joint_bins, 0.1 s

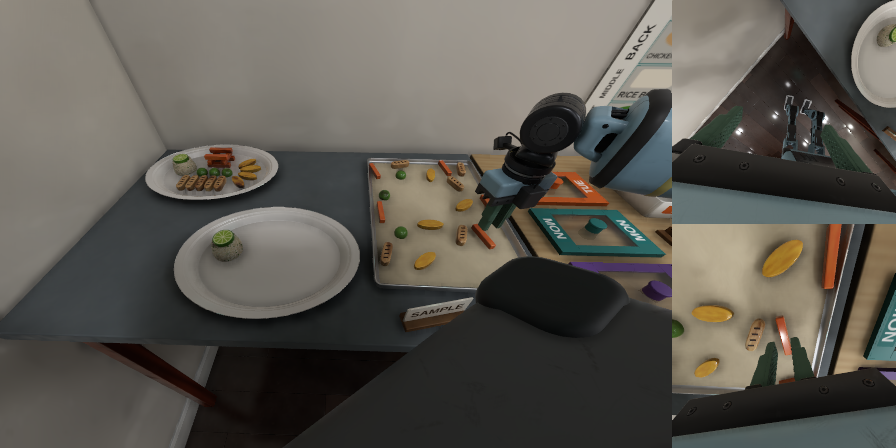R joints 107 101 -80 120 92 -90 38, 332 -512 53, 0 0 -100, -31 -95 0, 20. L joints 150 53 -80 112 125 -114 68, 373 256 310, -1 0 -100, 0 -100 0, 110. Torso joints 400. Base. Head -32 45. Camera 185 -43 426, 60 -37 -71, -53 -85 0

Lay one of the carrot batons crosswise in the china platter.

126 128 126 128 126 132 128 47 128 128 128 128 128 128 128 255 128 128 128 128 128 128
